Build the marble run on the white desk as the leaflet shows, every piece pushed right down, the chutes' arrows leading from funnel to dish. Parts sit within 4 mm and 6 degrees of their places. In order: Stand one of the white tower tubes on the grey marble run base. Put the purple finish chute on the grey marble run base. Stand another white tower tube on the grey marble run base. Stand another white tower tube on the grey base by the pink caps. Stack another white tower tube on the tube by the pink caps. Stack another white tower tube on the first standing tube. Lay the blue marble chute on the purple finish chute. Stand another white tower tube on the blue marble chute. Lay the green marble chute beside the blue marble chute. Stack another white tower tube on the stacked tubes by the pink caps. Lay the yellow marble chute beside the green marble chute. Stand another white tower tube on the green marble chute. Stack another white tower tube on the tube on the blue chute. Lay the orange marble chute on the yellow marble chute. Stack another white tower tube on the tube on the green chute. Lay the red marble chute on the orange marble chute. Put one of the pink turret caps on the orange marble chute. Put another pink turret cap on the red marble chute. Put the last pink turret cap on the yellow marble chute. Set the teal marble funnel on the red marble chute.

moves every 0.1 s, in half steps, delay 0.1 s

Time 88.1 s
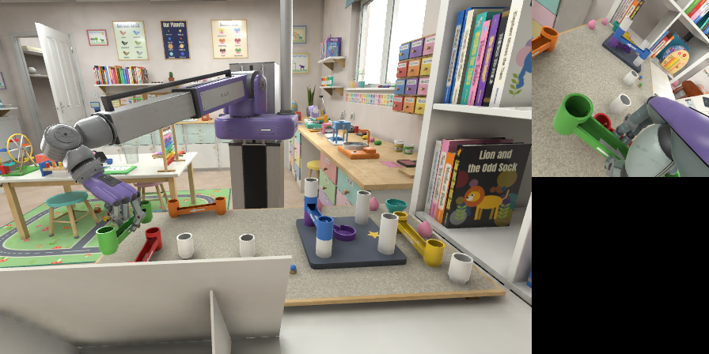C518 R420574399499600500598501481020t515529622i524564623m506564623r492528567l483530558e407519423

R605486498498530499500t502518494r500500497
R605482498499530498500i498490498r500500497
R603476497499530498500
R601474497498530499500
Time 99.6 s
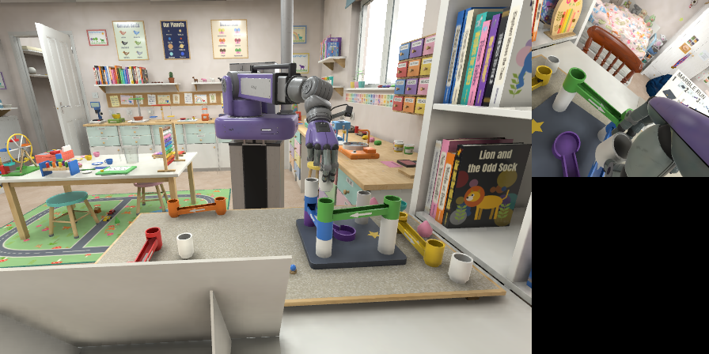C518 R542551420499600500499500400029t515526621i524569623m506570622r492529564l483531556e526500470

R599492546i498489498
R593494544t502519494
R576506537t502517495i498490498m500492498
R558522528
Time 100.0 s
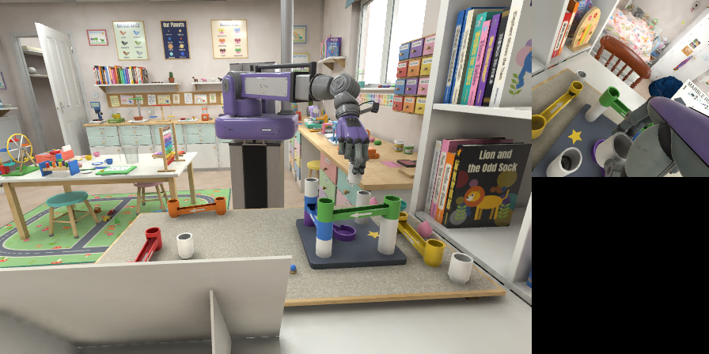C518 R562551429499600500499500400029t515526621i524569623m506570622r492529564l483531556e543500477

R533530516t502516495i499491498
R513526506
R499514502t501512497i499493499m500494498
R498504501t501510497i499494499m500496498
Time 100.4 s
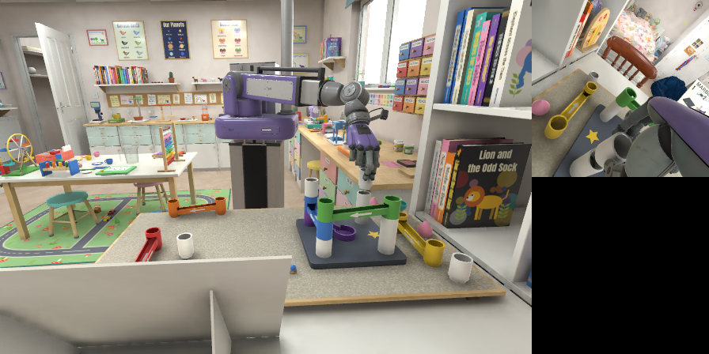C518 R567556431500600500499500400029t515526621i524569623m506570622r492529564l483531556e546504478

hold
Rm500495499
Rt501512497i499493499
R498504501t501513497i499492499m500494499
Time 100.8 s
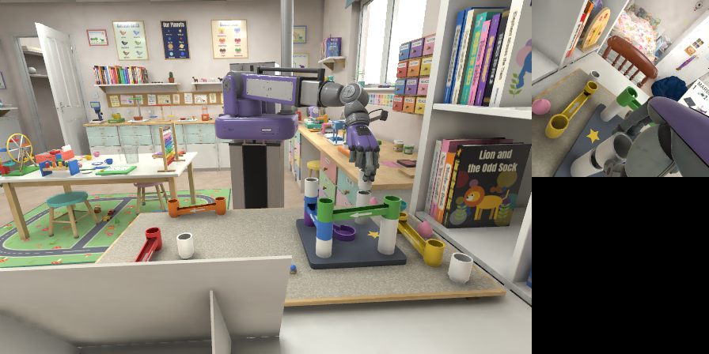C518 R566557431500600500499500400030t515525621i524570623m506570622r492529564l483531556e546504478

R498510501498500501500m500494498
R498514501t501514497m500493498
R498512501t501513497
R499512502t501512497i499493499m500494499
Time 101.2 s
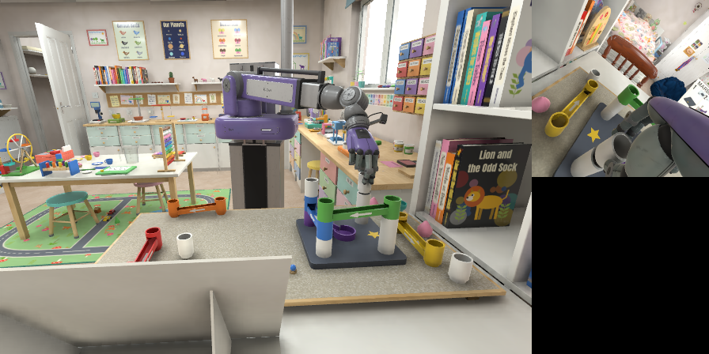C518 R566559431499600499499499400029t515525622i524569623m506570622r492529564l483531556e547506479

R499512502t501510498i499494499m500495499
R498512501t501509498m500496499
R498510499t501507498i499495499
Rm500497499
